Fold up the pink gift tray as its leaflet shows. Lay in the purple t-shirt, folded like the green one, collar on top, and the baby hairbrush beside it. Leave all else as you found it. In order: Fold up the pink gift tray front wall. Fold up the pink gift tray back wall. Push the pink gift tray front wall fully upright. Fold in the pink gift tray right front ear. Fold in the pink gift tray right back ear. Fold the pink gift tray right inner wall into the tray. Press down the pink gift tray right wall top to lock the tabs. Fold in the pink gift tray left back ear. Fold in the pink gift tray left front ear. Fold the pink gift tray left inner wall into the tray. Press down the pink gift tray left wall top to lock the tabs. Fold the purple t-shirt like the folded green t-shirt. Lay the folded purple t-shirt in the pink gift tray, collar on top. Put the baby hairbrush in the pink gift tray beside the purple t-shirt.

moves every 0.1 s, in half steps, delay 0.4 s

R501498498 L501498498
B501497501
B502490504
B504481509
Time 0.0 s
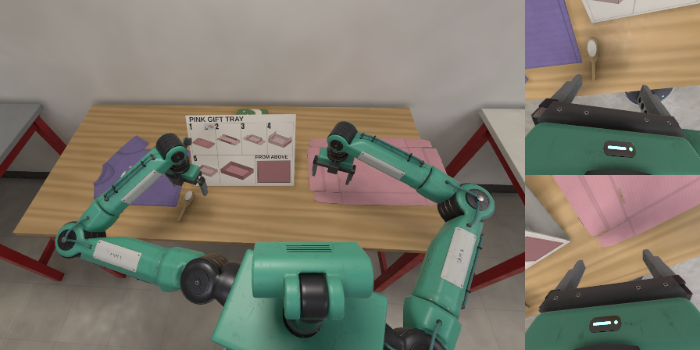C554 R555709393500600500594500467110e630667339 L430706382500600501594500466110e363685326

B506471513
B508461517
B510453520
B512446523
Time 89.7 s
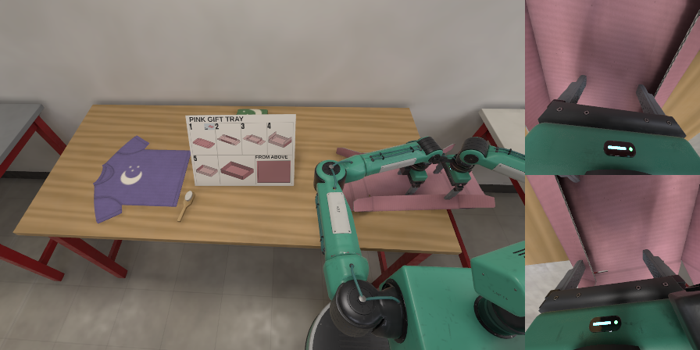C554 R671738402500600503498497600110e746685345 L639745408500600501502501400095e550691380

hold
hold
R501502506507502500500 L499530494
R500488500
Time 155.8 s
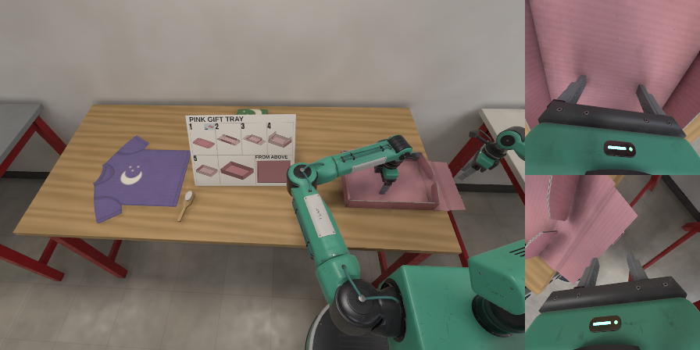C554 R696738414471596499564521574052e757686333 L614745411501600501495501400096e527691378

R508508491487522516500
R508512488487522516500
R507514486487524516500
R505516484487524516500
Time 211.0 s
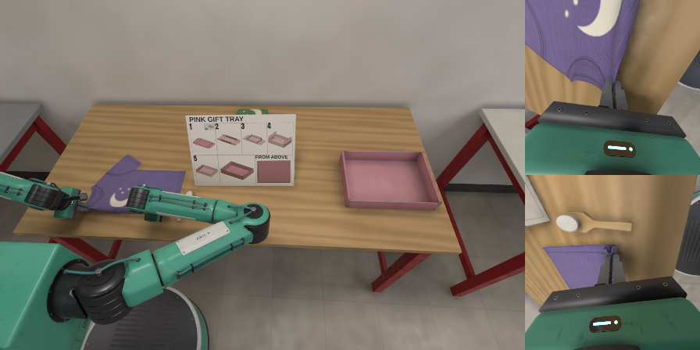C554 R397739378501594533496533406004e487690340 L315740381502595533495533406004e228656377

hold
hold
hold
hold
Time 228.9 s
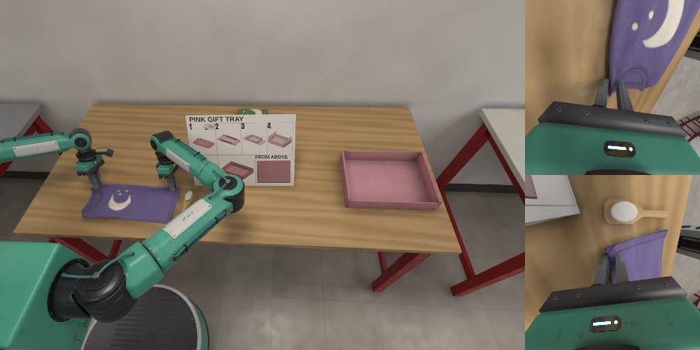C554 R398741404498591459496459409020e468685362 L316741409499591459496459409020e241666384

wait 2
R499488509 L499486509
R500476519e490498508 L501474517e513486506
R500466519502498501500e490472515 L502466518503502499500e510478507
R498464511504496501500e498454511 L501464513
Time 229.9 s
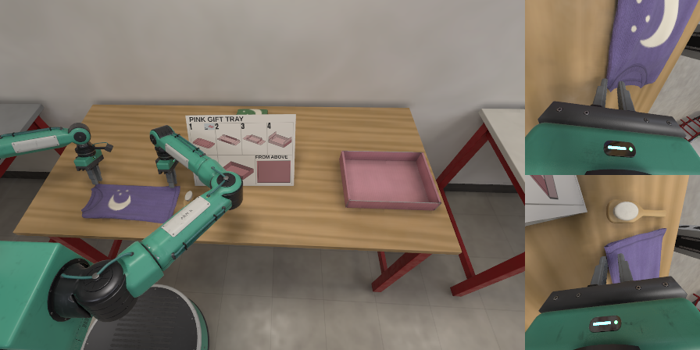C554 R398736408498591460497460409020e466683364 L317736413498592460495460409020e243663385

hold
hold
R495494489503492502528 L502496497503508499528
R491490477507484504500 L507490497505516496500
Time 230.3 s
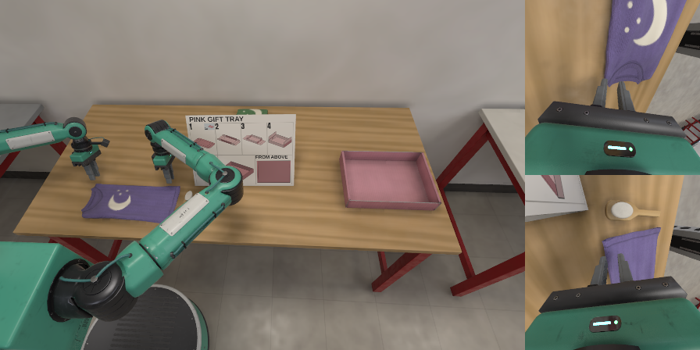C554 R398730408499593464499464407020e467677364 L317730414499593462493462408020e242660384

R484484466508476506500 L512486496506524492500
R480482458510472507500 L515484495507530490500
R475482457513468506500 L518484495509532489500
R474484459513468506500 L519484496509532489500e514490504
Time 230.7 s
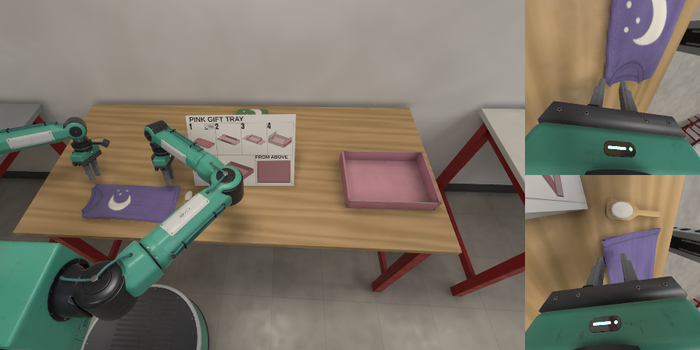C554 R397730407499594465503465406042e468677364 L318730414498593463489463408037e242660384

R471486460512468508500e504492498 L522488495507532490500
R473488461512468508500e505496496 L522490495507532490500
R471490464512468508500e500498500 L523490494509532489500
R470494466512468508500 L523492494509534489500
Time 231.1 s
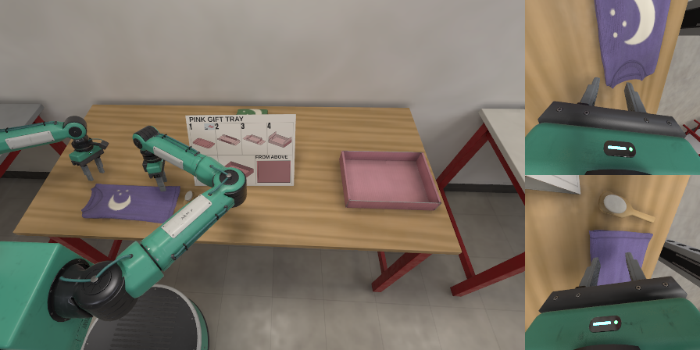C554 R393726399502596473525473407048e470676362 L321727413497595469467470411048e243659385

R468494469512468508500 L525494495508534488500
R467494471512466508500 L526496493507532490500
R467496474508466506500 L526498493508532491500
R467498474508466503500 L527498492507534493500
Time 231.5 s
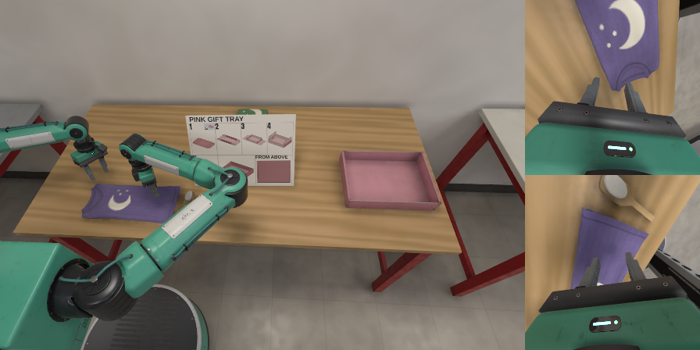C554 R387725391502598482547484413048e471675362 L326725413497597475444478420048e245657385

R464500474506466502500 L529500493506534494500
R462502475504464501500 L529502493508534496500
R462504477503464502500 L530504491508534496500
R460504476503466502500 L533504490508534496500e526500508
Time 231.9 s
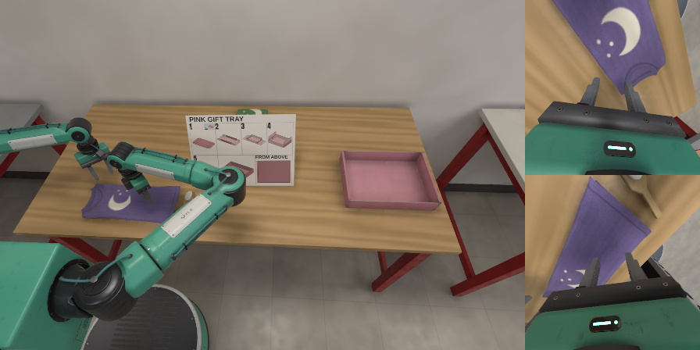C554 R380724385500599490568492427048e469675363 L332724412499598481425486435048e248658386

R459506478506466502500 L535504490508534496500e526502508
R457508481506464502500 L535506490508534496500e531502508
R454510482504464501500 L535510490506534494500
R455510485504466501500 L538510489506534494500
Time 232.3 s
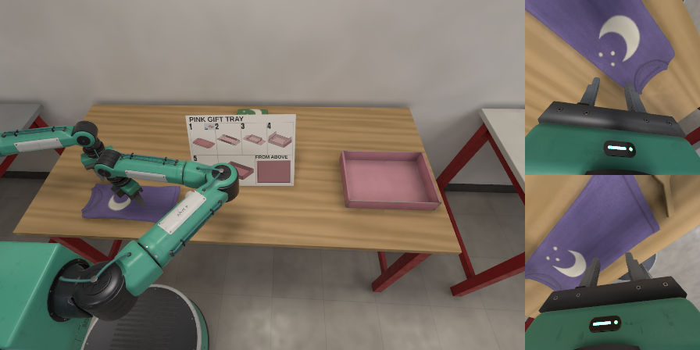C554 R373725380501600494585495447048e464676367 L338725410497599486411492456048e252659388

R455512485503466502500 L539512488508534496500
R454514486505466503500 L539512488508532496500
R462512489504472501500 L531512489507526497500
R471508493504480501500 L523508491504520498500
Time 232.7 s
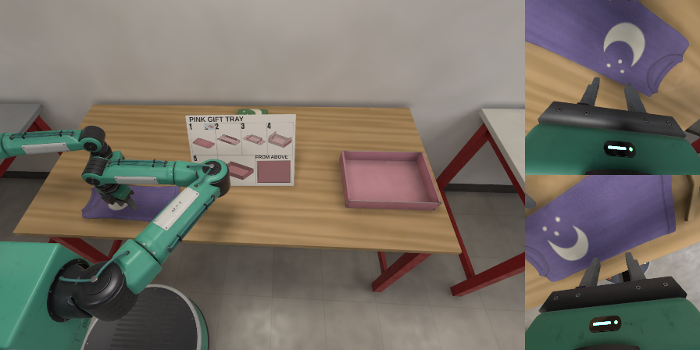C554 R363727376502600498596498471048e456677372 L346727409498600492402497480048e258659389

R485504497502490501500 L512504496
hold
hold
R499498497
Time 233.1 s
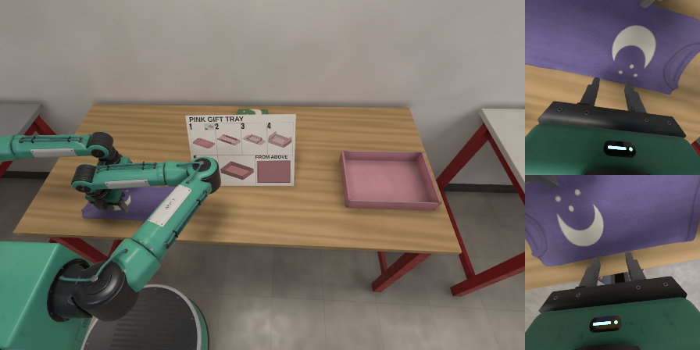C554 R355730374501600502600499493048e448679376 L354730407499600497400499501048e264661391

hold
L499498497
R500500500 L499500497
R501512503e506500499 L502512497
R502526504 L503526495
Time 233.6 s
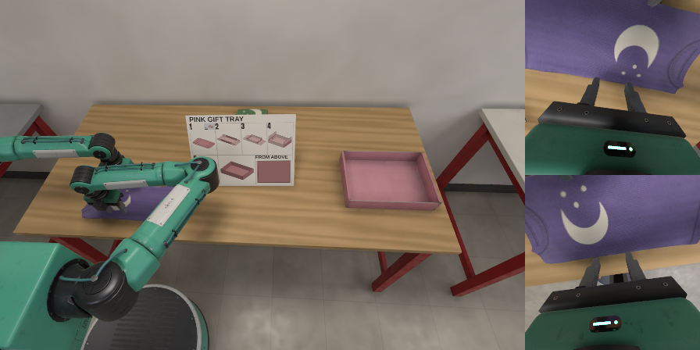C554 R354730374500600502600500496048e446679377 L355731407499600498400500504048e265662391

R503532507 L503532495e506516502
R503532507 L503534495e506516502
R503532507 L503532495e506518502
R504532505 L503530495e506518502
R501518503 L502518497
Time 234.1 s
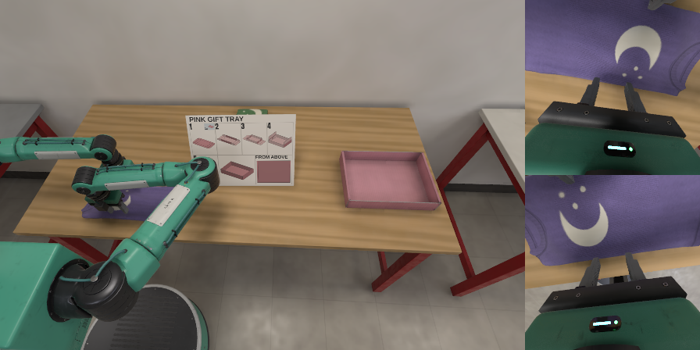C554 R354733375500600502600500496048e446680377 L356733406500600498400500504048e266663391

hold
hold
R499500497
hold
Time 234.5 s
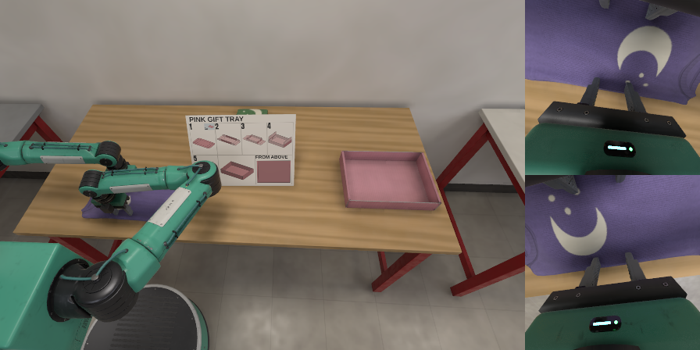C554 R355740376500600502600500495048e447684376 L356741406499600498400500504048e267667391

R500502500 L498502499
R498504499 L498504499
R499504497 L498506499
R499504497 L501506498
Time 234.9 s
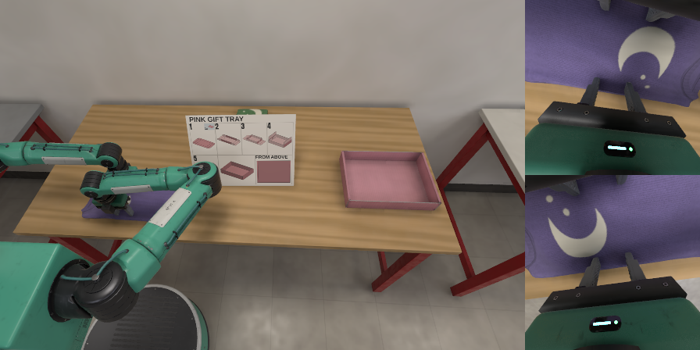C554 R354741377500600502600500495048e447684376 L356741405499600498400500504048e268667391

R501506498 L499506497
R500506500 L499506497
R498504499 L499506497
R498504499 L499504497
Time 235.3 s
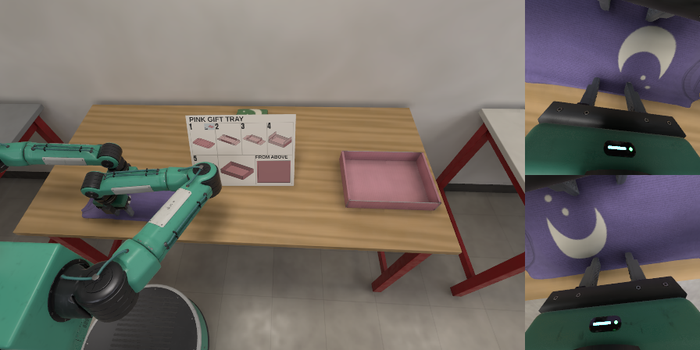C554 R354742377500600502600500495048e447685375 L356742406499600498400500504048e267668391

hold
R501502498 L499502497
hold
hold
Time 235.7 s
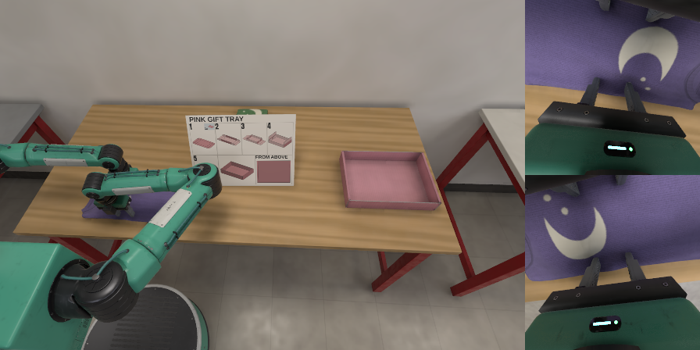C554 R354743377500600502600500495048e447685375 L356744405499600498400500504048e268668391

hold
L498502499
L498504499
R499504497
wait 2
R501504498500500500493 L499504497500500500493
hold
R501504498498500499493 L498504499500500500493
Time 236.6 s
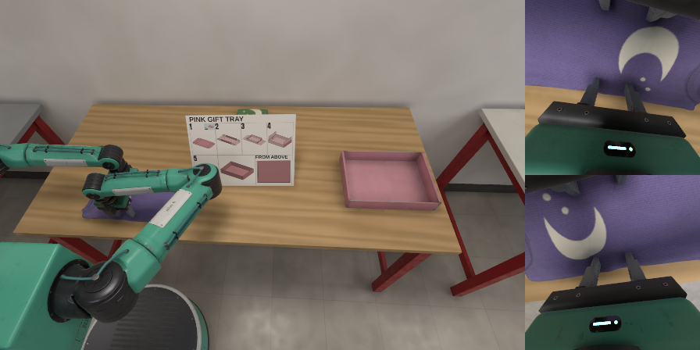C554 R354744377500600502600500495048e447686375 L356744405500600498400500504048e268669391

hold
hold
hold
hold
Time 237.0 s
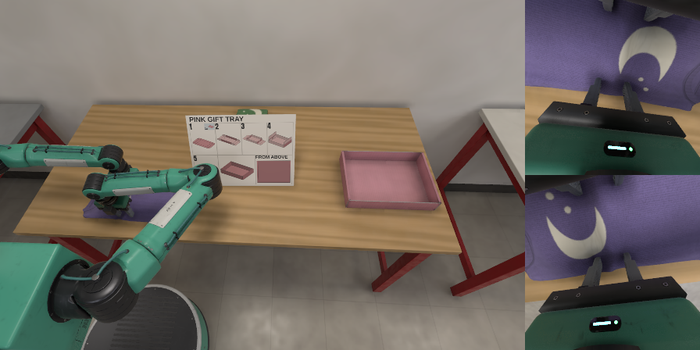C554 R355744377500600502600500495035e447686375 L357744405500600498400500504034e268669391

L498506499
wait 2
R498506499501500498493 L498504499500500500493
hold
R501504498500500500493 L498506499
L498506499500500500495
hold
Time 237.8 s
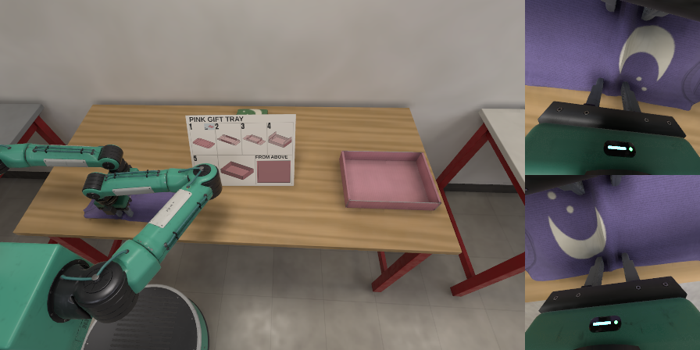C554 R355744377500600502600500495034e447686375 L357744405500600498400500504034e268669391

hold
L499504497
R501506498
R501506498498500499503
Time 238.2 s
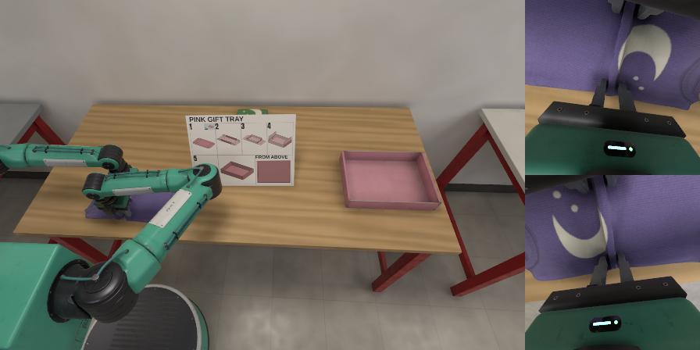C554 R354744377500600502600500495022e447686375 L357744405500600498400500504023e267669391

hold
hold
R501506498501500498497
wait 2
R501506498500500500493 L498504499499500502493
R501504498
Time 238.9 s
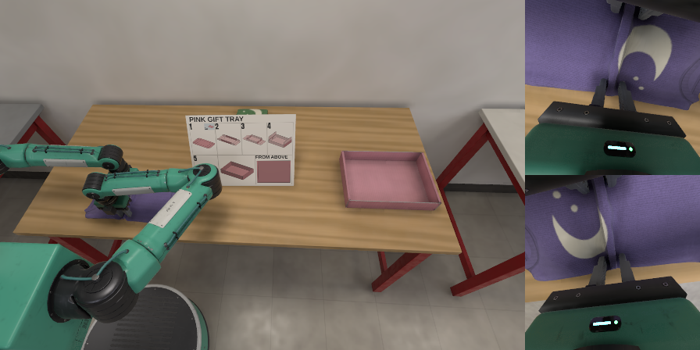C554 R354744377500600502600500495025e447686375 L357744405500600498400500504023e267669391

R501504498498500499496 L498506499500500500494
hold
hold
R501506498 L499504497
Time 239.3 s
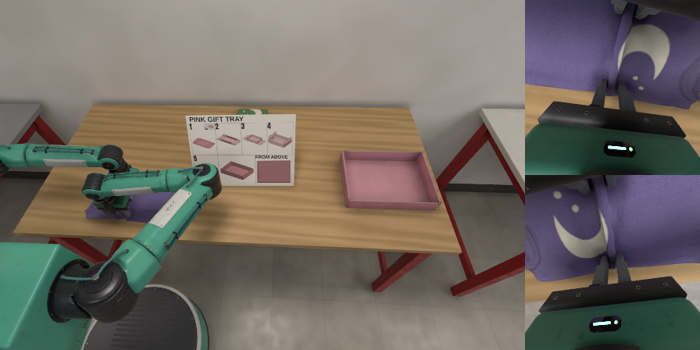C554 R354744377500600502600500495016e447686375 L357744406500600498400500504017e268669391

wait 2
R501506498500500500495 L499506497500500500496
hold
R499504497500500500497 L498504499
L498504499499500502497
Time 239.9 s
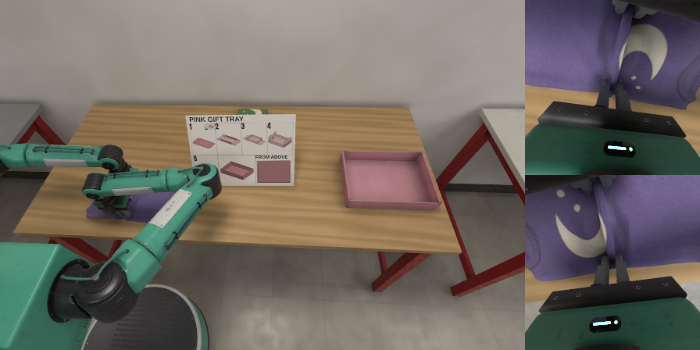C554 R354744377501600502600500496013e447686375 L357744406500600498400500504011e267669391

R498506499
L498506499500500500500
hold
R499504497500500500504
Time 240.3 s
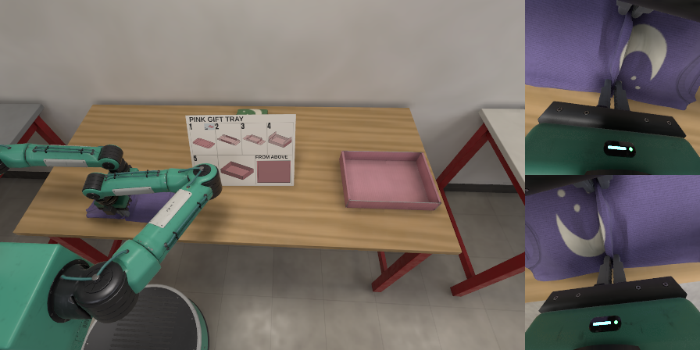C554 R355744377500600502600500495005e447686375 L357744405500600498400500504007e267669391

L498504499500500500504
hold
L498506499
R498506499
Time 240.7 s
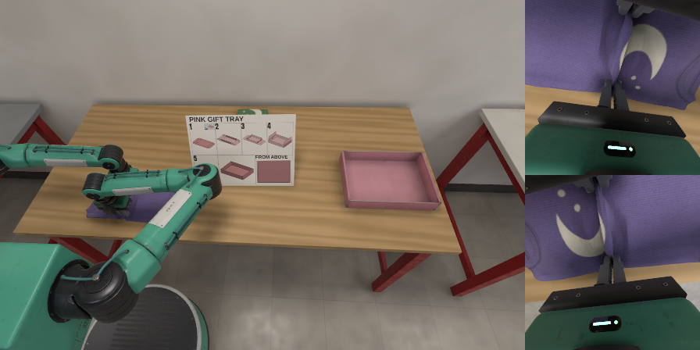C554 R355744377500600502600500495005e447686375 L357744406500600498400500504006e268669391

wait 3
R499494497 L498494499
R499482497 L498482499
R499466497 L498466499
R499452497 L499452497500502500500
R499448497 L499446497
R499448497 L498446499e498470499
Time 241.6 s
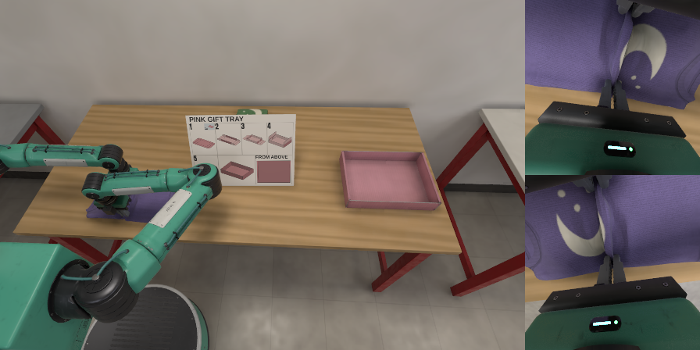C554 R355743377500600502600500496005e447686375 L357744406500600498400500504006e268669391

R498448499 L497448501e498470499
R498448499 L498450499e497472498
R499450497 L498450499
R499450497497500501500 L498448499
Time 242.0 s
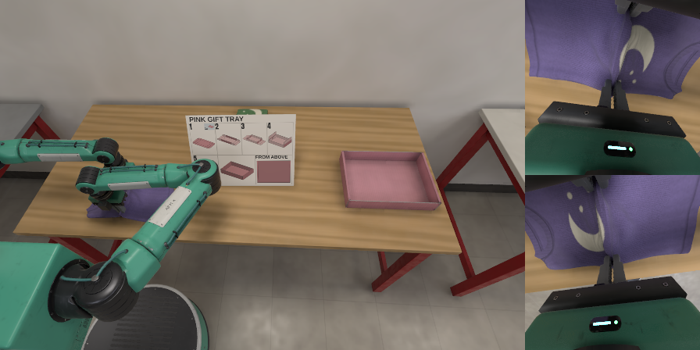C554 R355733377500600502600500496005e447681376 L357734406500600498400500505006e267665391

R499448497 L498446499
R499448497500500500500 L499448497
R498448499e501464503 L499448497
R499448497e499466502 L499450497e502472497
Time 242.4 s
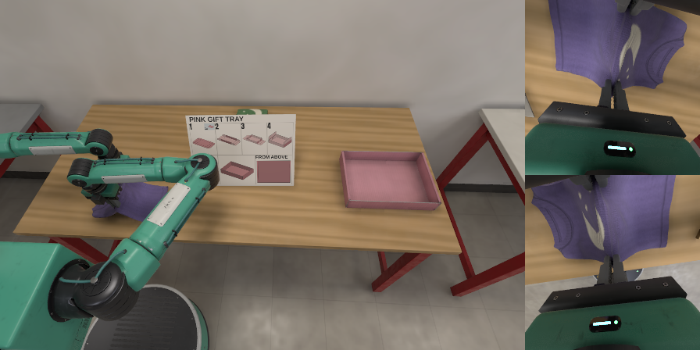C554 R355723376500600502600500496005e447675377 L356723406500600498400500505006e266658391

R499448497 L498450499
R500448500 L500448500
R501452498 L499450497
R499450497 L499448497
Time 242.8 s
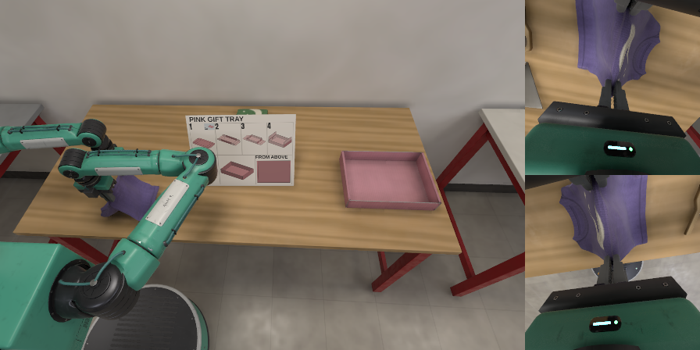C554 R355712376500600502600500496005e447669377 L356713406500600498400500505006e265653390

R499448497e499456497 L499448497
R499448497e503438492 L498448499
R499448497e503446492 L499448497500502500500
R499448497e499464494 L499448497
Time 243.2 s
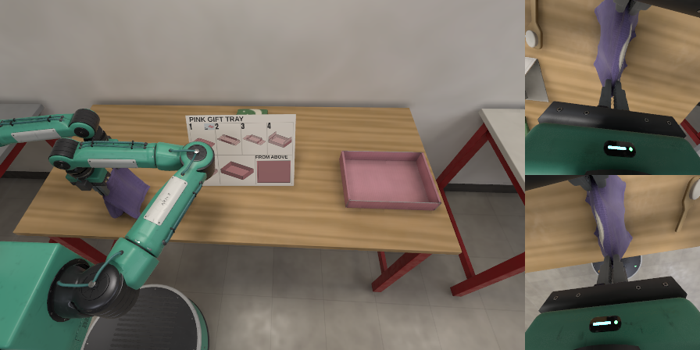C554 R355701376500600501600500496005e446663378 L356702406500600498400500504006e265647389

R498448499e498470496 L500446500
R499452497e498460492 L499452497
R499458497e502456489 L498458499
R499468497e502464489 L497470498
